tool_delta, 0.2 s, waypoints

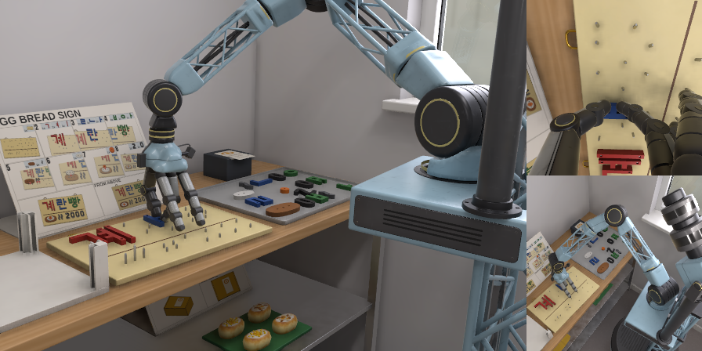R -234 450 1348, -2 100 -1, 72 0 -69, 8, tips 0 -17 176, 30 111 168, 0 13 179, -30 111 168. Camera 490, 1 25 97, 100 -3 0

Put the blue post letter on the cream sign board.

R501500499500500500504t500498500i500500500m500502500r500496502
